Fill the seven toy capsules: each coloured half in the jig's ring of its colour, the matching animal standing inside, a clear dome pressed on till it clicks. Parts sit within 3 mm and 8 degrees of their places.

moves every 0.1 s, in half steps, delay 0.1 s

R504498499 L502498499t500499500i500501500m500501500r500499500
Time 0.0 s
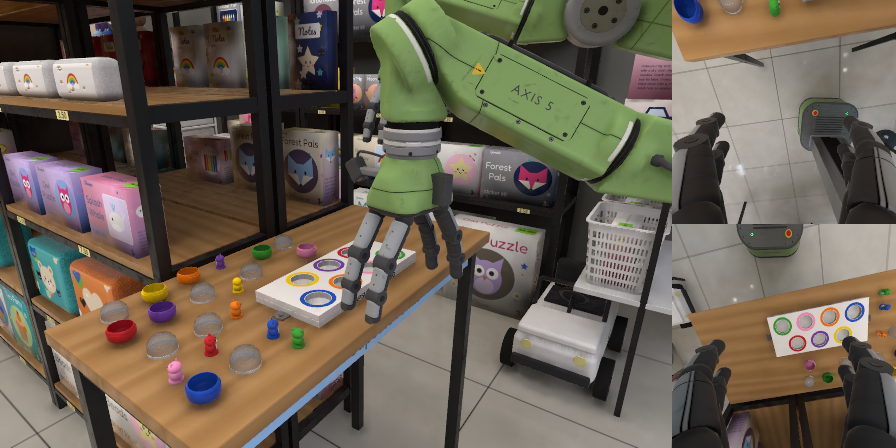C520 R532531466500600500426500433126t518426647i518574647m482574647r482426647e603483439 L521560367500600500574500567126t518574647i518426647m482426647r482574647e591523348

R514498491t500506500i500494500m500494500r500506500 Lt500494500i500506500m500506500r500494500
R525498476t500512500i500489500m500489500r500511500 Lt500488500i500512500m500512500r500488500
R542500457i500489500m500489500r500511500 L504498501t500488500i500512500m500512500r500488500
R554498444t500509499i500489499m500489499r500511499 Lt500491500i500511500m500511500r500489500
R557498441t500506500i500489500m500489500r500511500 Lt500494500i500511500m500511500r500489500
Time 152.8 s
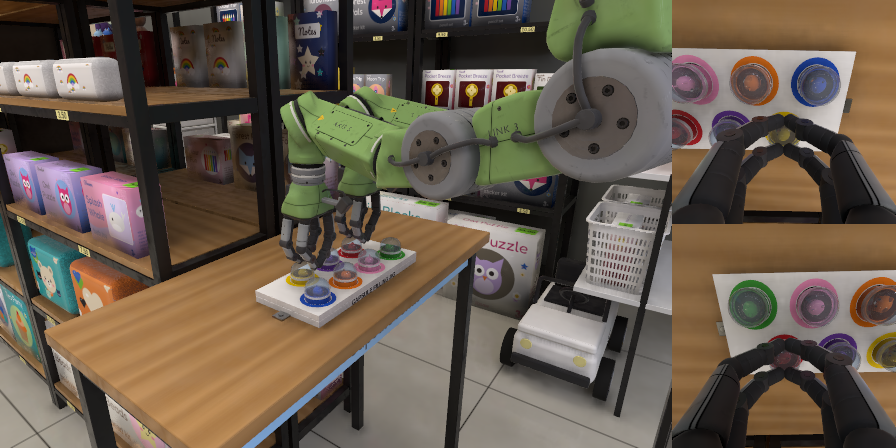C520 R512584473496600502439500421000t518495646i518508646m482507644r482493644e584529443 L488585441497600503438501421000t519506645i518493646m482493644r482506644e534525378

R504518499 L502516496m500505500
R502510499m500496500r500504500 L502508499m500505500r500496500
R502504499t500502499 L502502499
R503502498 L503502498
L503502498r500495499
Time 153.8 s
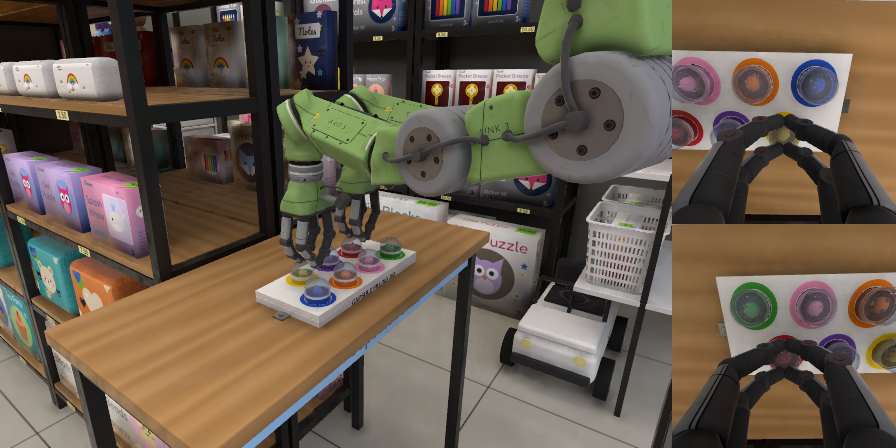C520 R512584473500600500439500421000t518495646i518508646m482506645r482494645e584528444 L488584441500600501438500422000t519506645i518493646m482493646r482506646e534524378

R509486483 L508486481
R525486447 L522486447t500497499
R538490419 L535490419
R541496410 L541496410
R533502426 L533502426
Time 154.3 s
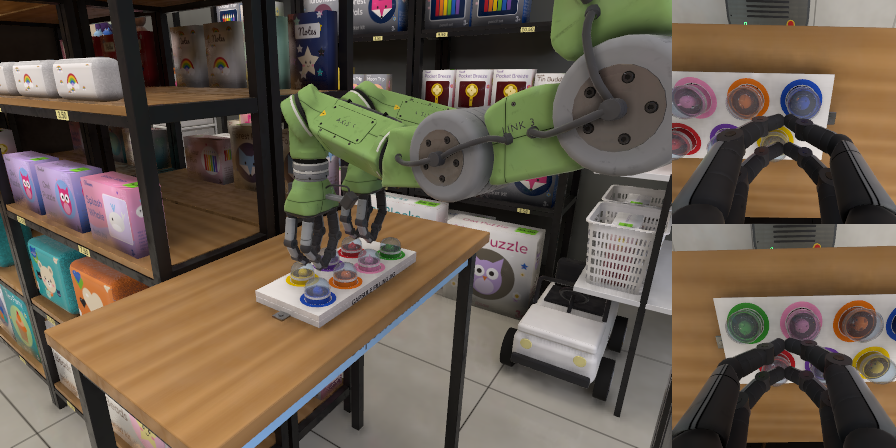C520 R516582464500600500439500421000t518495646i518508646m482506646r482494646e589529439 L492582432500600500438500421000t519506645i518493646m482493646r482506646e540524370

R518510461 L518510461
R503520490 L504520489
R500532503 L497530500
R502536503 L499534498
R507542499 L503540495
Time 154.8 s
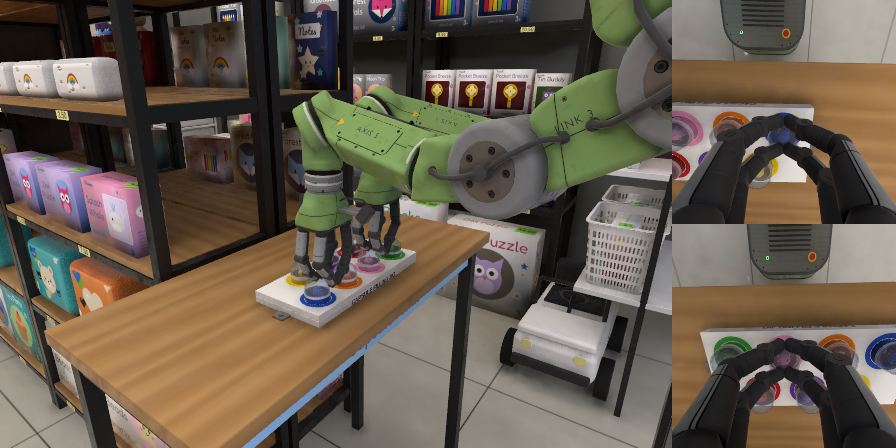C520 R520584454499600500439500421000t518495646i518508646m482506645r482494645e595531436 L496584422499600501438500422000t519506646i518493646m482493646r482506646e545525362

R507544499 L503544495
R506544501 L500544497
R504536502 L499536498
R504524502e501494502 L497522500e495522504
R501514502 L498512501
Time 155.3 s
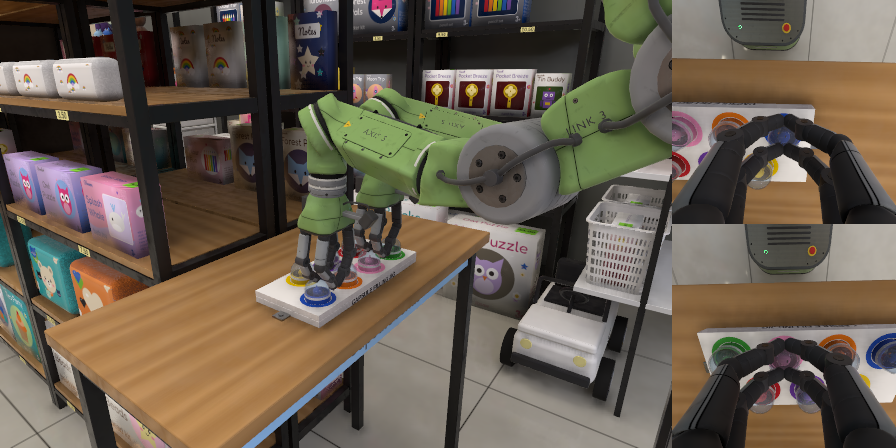C520 R520585453496600502439499421000t518495646i518508646m482506644r482493644e595532436 L496585421497600503438500421000t519506646i518493646m482493644r482506644e546526361

R501506502 L498504501
R501502502 L500502500
R501502502 L500502500
Rr500503499
Rm500497499
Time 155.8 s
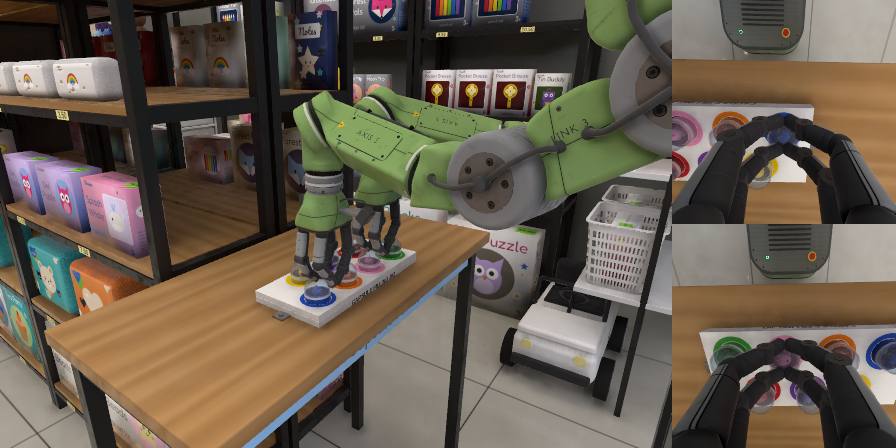C520 R520584454499600500439500421000t518495646i518508646m482506645r482494645e595531436 L496584421499600501438500422000t519506646i518493646m482493646r482506646e545528362

Rr500503499
R503500500 L502510499
R503492500 L502520499
R511486514r500503499 L502532496
R532488544m500497499 L503542495m500504499r500497499
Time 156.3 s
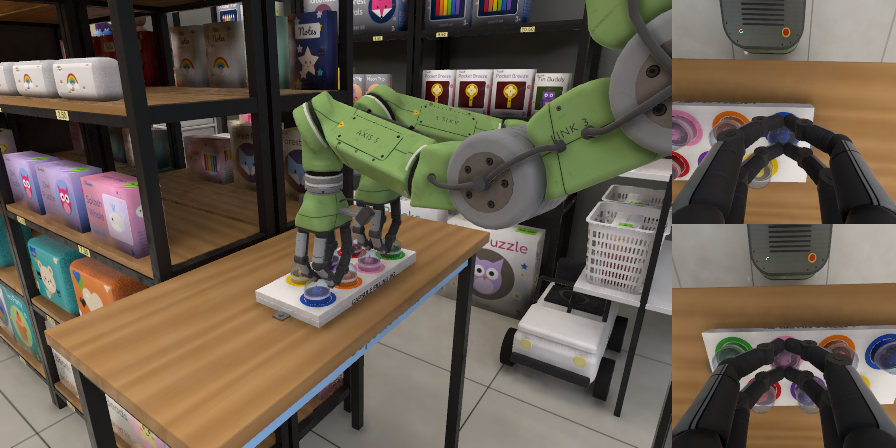C520 R521582454500600500439500421000t518495646i518508646m482506645r482493646e595530436 L496584421499600502438500422000t519506646i518493646m482493645r482506645e545528362

R547494567 L502548493
R551500575
R539508563 L500540497
R518514536 L499526498
R501520514 L499514498r500495501
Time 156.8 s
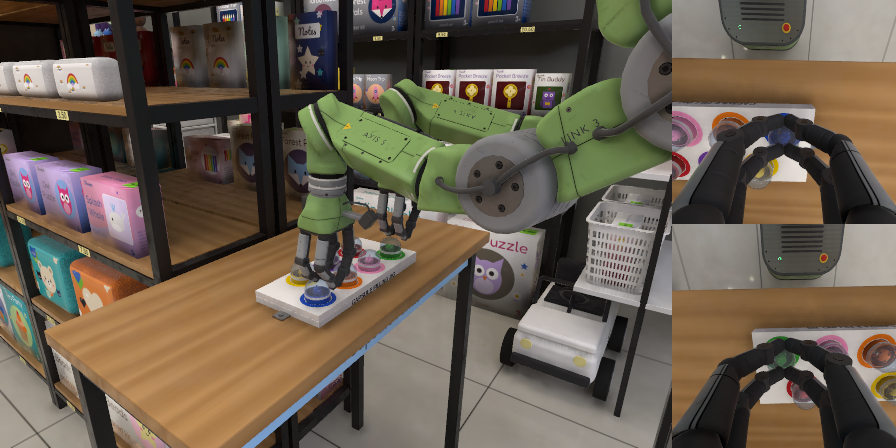C520 R533582469499600500439499421000t518495646i518508646m482507646r482493646e601529437 L497585421497600503438500421000t519506646i518493646m482493644r482507644e546529361

R497528502 L497504500
R500532500 L500500500m500504500
R506540498 L500502500
R509544498
hold
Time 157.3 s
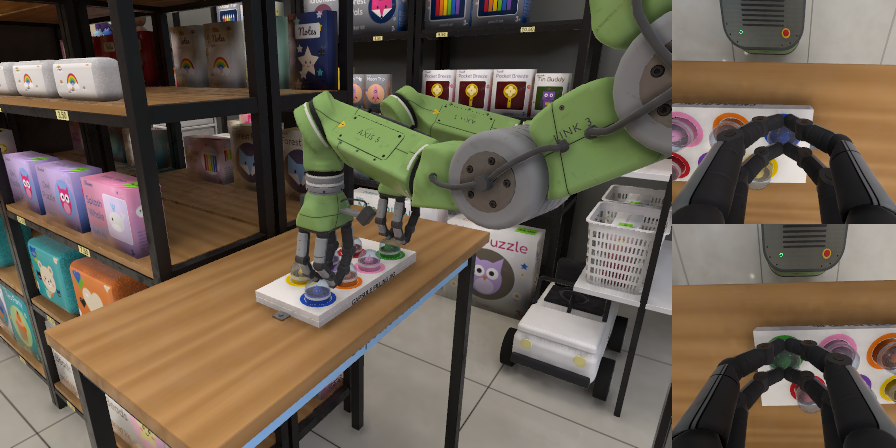C520 R533584469498600501439500421000t518495646i518508646m482506644r482493644e602531437 L497584421499600501438500422000t519506646i518493646m482493646r482506646e545528362

R504536502
R503522500
R500512500 Lr500497498
R500504500
R500502500r500504500
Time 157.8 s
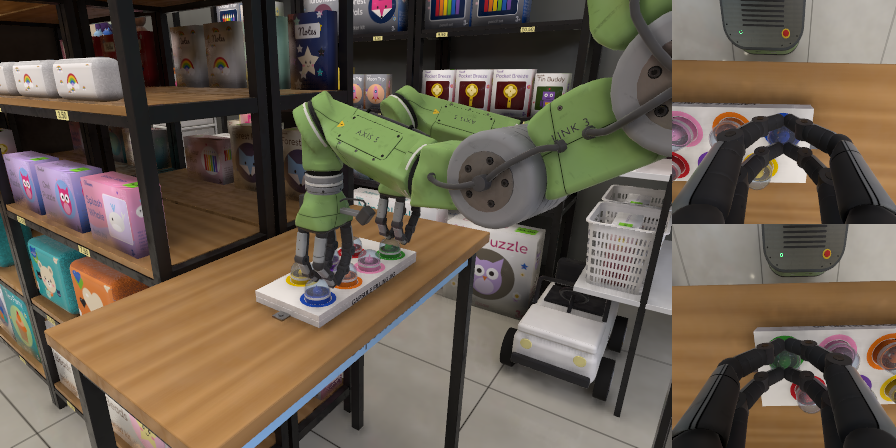C520 R533584470499600501439500421000t518495646i518508646m482506644r482493645e603531437 L496584421500600501438500422000t519506646i518493646m482494646r482506646e545528362

R500502500m500497500 Lm500503499
Rr500504499
hold
hold
R502498499 L500494500
R501492502 L504486505
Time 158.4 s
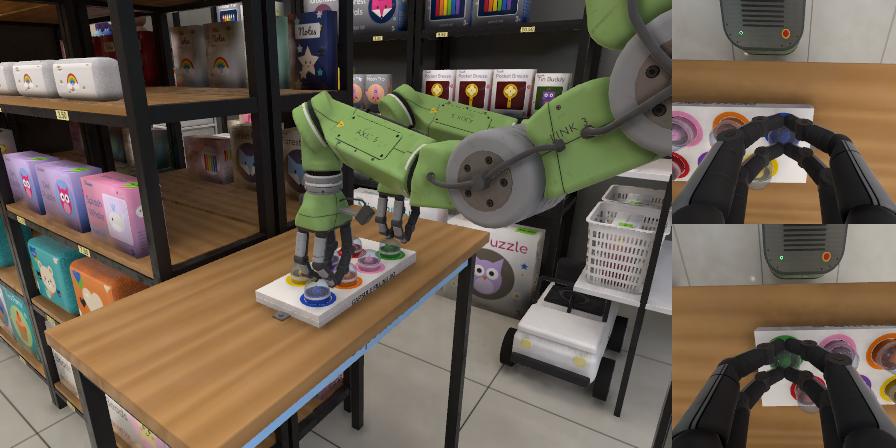C520 R533584470500600500439500421000t518495646i518508646m482506645r482493646e602531437 L496584421500600500438500422000t519506646i518493646m482494645r482507645e545528362

R497480515 L525484531r500497499
R493472533 L548490559
R487480561t500497500i500501500m500502500r500498500 L558496571t500498499
R483494582t500488501i500510501m500511501r500489501 L556498568
R480500594t500483501i500515501m500517501r500483501 L536506543
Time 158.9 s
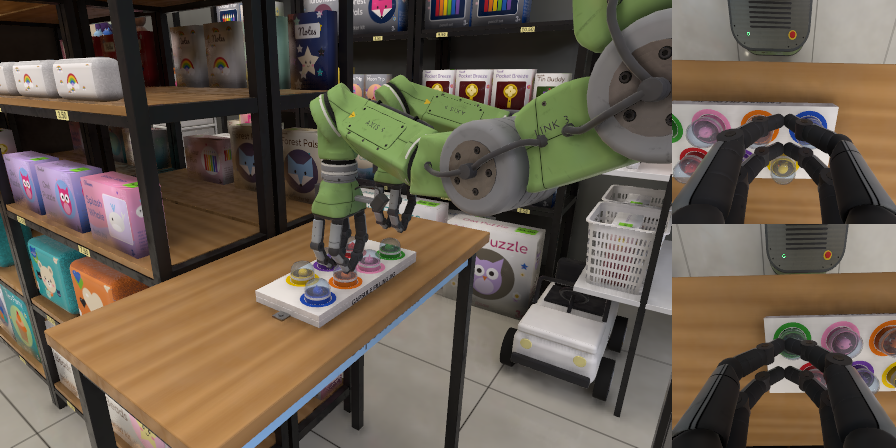C520 R531580477500600500439500421000t518494646i518508646m482507646r482493646e598528440 L504582432500600500438500422000t519506646i518493646m482494646r482507646e544526366

R478500596 L515514516
R480500594t500492500i500508500m500509500r500491500 L503524500
R480498592m500503500r500497500e458478556 L501530494
R483498582 L503536490
R484500571t500501500 L503544490
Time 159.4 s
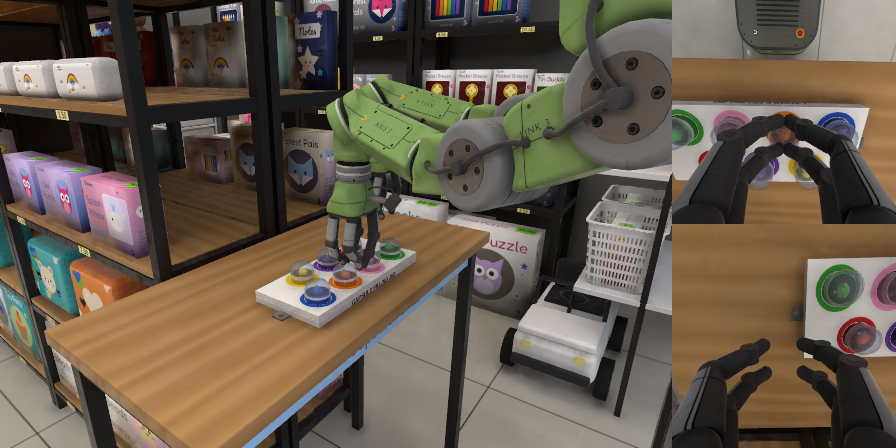C520 R526580502500600499439500421029t518477647i518522647m482523647r482477647e585524454 L508584438499600501438500421000t519506646i518493646m482493645r482507645e544526369

R486504554m500499500r500501500 L501542492r500496500
R488504537i500499500
R490504520 L499528493
R493502511m500499500r500501500 L501516494
R495500507 L501506494m500504500
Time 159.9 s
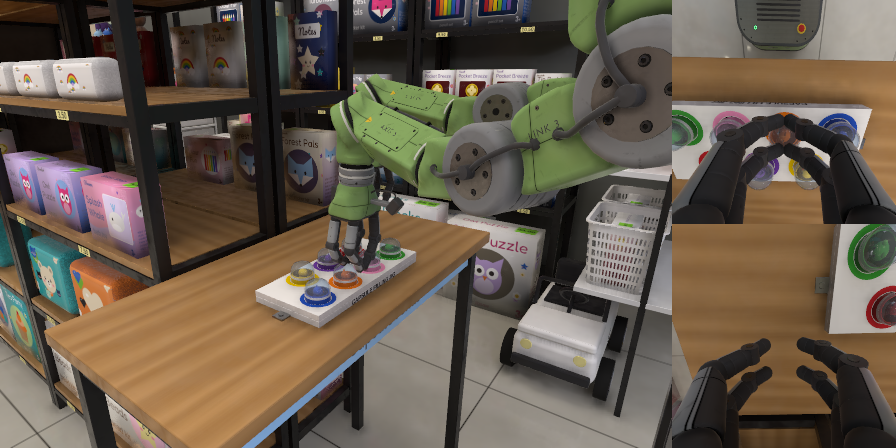C520 R523580514500600500439500421028t518478647i518522647m482522647r482478647e579521463 L509585438498600503438501421000t519506646i518493646m482493644r482507644e545527368

L500500497r500496500
hold
L502502496
hold
Lr500496499
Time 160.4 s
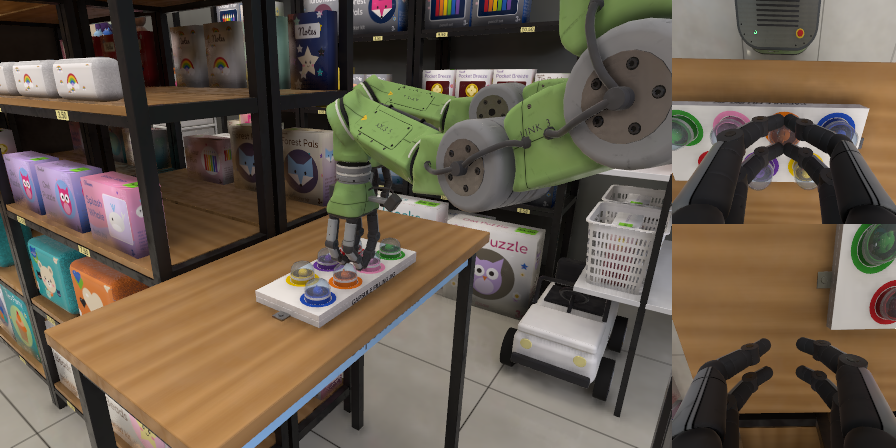C520 R522580516500600500439500421028t518478647i518522647m482522647r482478647e579521463 L508584438499600500438500422000t519506646i518493646m482493645r482506645e544526369

Lt500497499
hold
R500500497
hold
R500500497
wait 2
L500494497
L498486504
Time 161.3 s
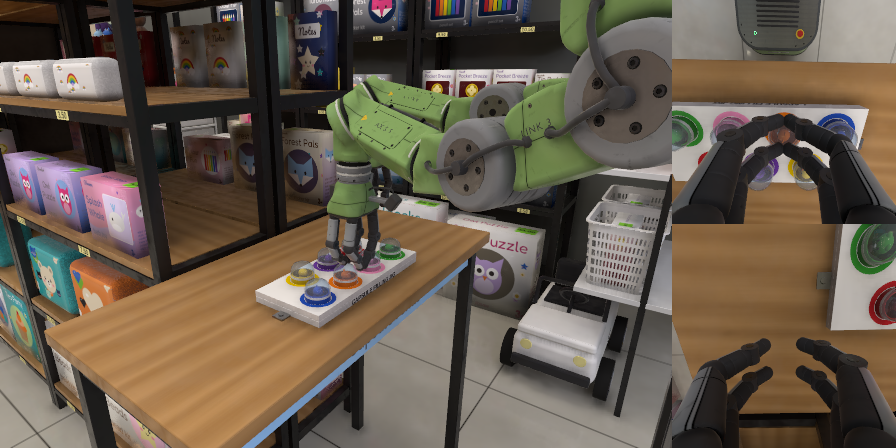C520 R522580515500600500439500421028t518478647i518522647m482522647r482478647e579521463 L508584437500600500438500422000t519506646i518493646m482493646r482506645e544526369

L484484535
L472488568
L465494586
R500500500 L467500582
L478504553
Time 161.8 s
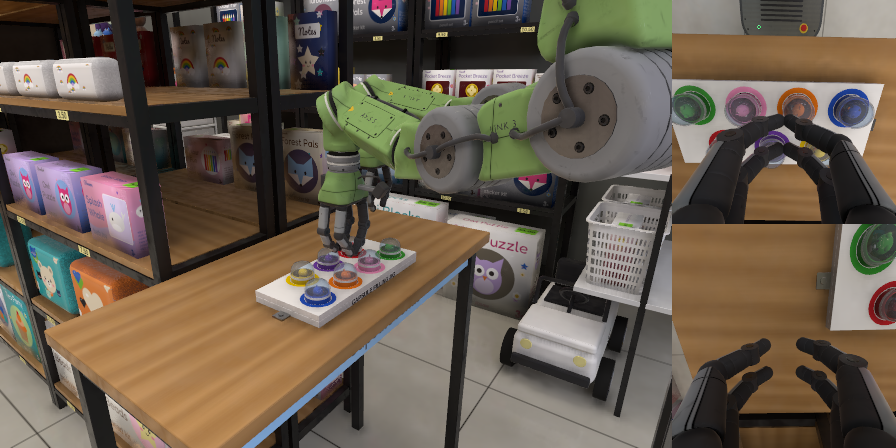C520 R522580515500600500439500421028t518478647i518522647m482522647r482478647e579521463 L503582449500600500438500421000t519506646i518493646m482493646r482506646e538523381

L492512519t500498499
L500524497
L501532492
L503540490
L503548490r500498500
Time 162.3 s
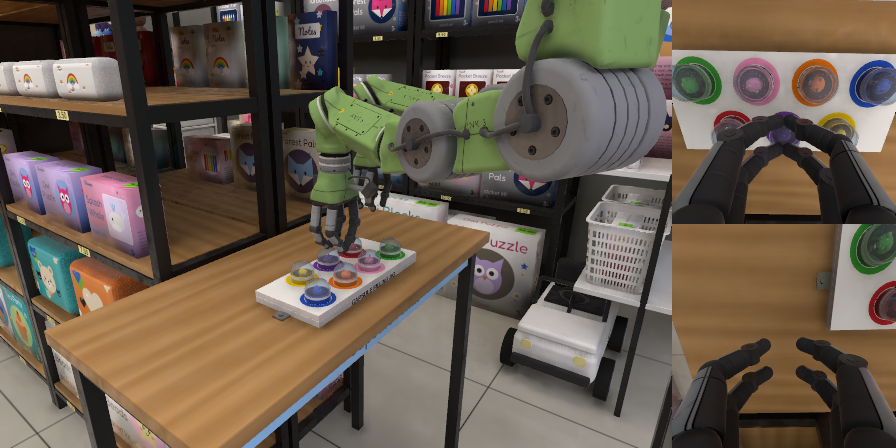C520 R523580515500600500439500421028t518478647i518522647m482522647r482478647e579521463 L500584457499600501438500422000t519506646i518493646m482493645r482505645e535523387

L503546490
L503542490
L501530492r500497501
L501516492
L501506494
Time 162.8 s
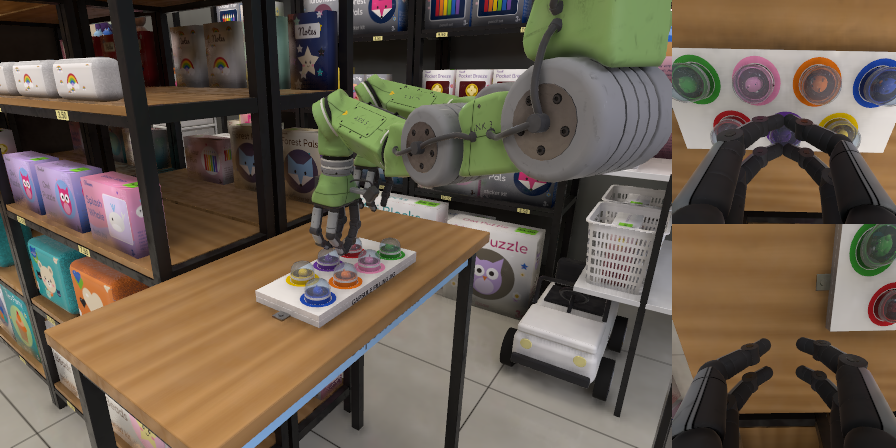C520 R523580515500600500439500421028t518478647i518522647m482522647r482478647e579521463 L500585457498600503438501422000t519506646i518493646m482493644r482506643e536524387

L502500496
L502500493
L502500493
hold
L502502496
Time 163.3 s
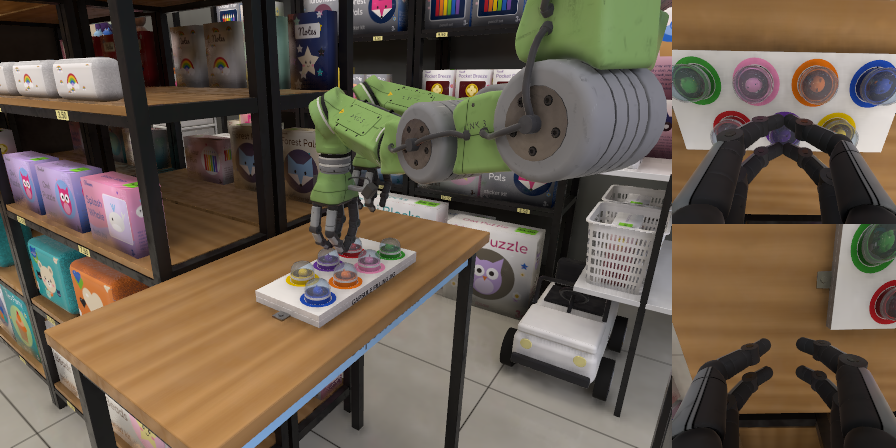C520 R522580515500600500439500421028t518478647i518522647m482522647r482478647e579521463 L500584457500600501438500422000t519506646i518493646m482493646r482506645e535523387

Lm500504499
hold
L500496497r500498499
L499490496
L487478487
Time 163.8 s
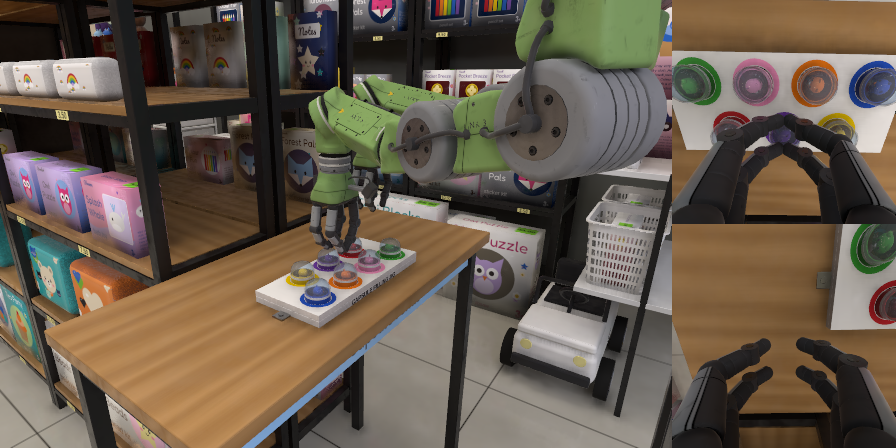C520 R522580515500600500439500421028t518478647i518522647m482522647r482478647e579521463 L500584456500600500438500422000t519506646i518493646m482493646r482506645e535523387

L471472477m500503498
L445478459t500503500i500499500m500498500r500502500
L424492442t500511501i500490501m500489501r500511501
L412498437t500517501i500484501m500483501r500517501
L411500435
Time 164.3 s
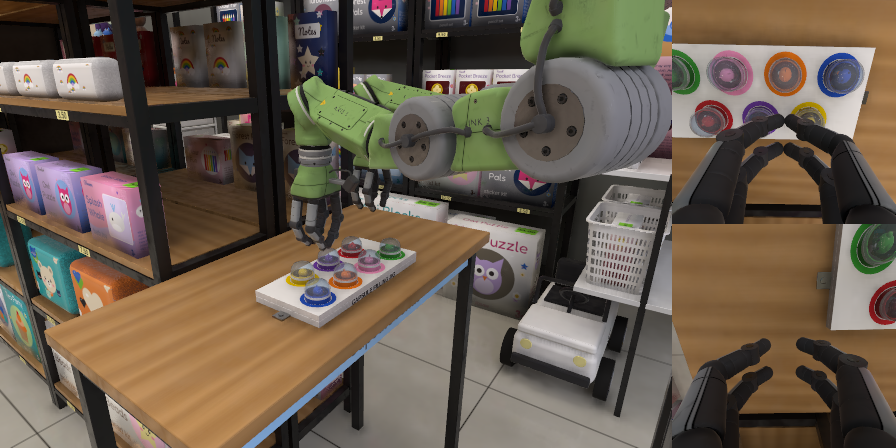C520 R522580515500600500439500421028t518478647i518522647m482522647r482478647e579521463 L490579449500600500438500422002t519510646i518491646m482491646r482509646e532521384

L412500437t500507500m500491500
L412500437m500497500r500503500
L414500435
L415498437
L423500444i500501499m500501500r500499500
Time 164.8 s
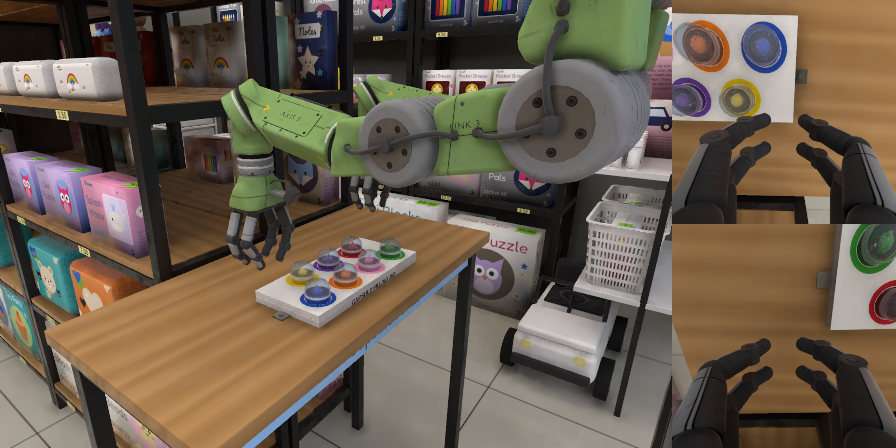C520 R522580515500600500439500421028t518478647i518522647m482522647r482478647e579521463 L466580432501600501438501422029t519523647i518477647m482477647r482523646e523521380

L435500452t500499500
L454498465
L471498477m500501500r500499500
L485498487
L492498493
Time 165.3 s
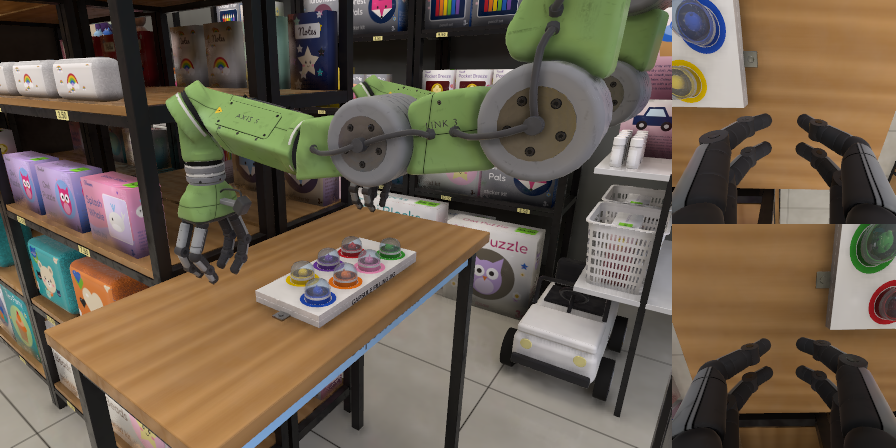C520 R522580515500600500439500421028t518478647i518522647m482522647r482478647e579521463 L450580421501600500438501422027t519522647i518478646m482478647r482522646e515520378

hold
hold
hold
hold
hold
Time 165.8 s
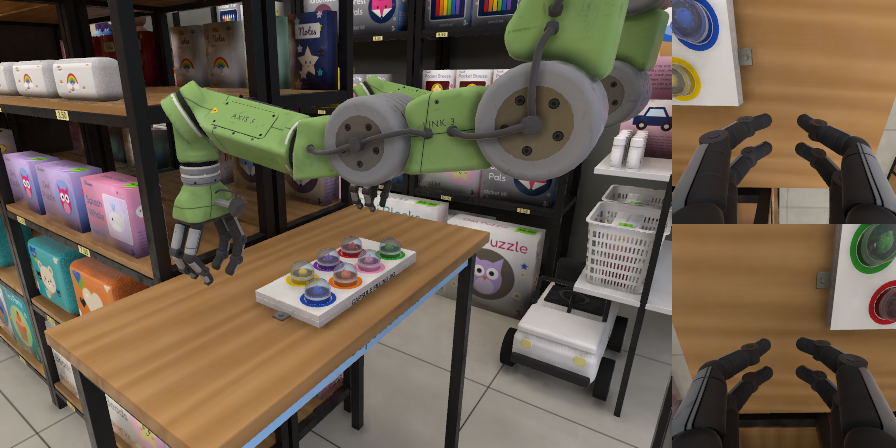C520 R522580515500600500439500421028t518478647i518522647m482522647r482478647e579521463 L449580420500600500438500422027t519522647i518478646m482478647r482522646e514520378

hold
hold
hold
hold
hold
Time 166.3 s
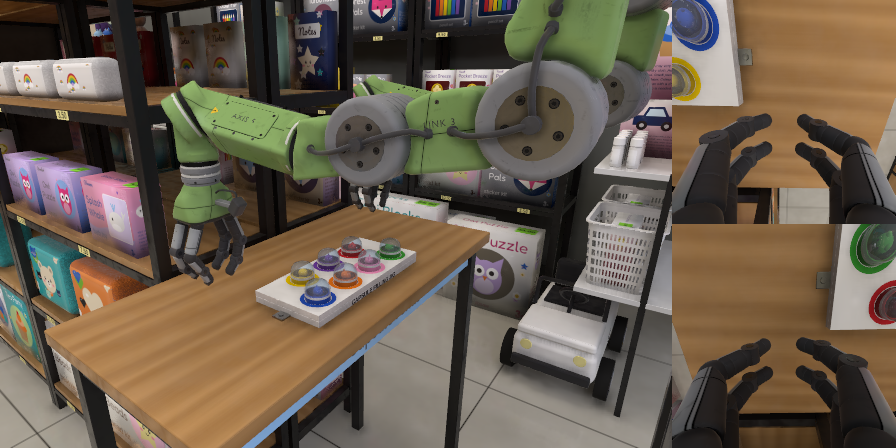C520 R522580515500600500439500421028t518478647i518522647m482522647r482478647e579521463 L449580421500600500438500422027t519522647i518478646m482478647r482522646e514520378

done
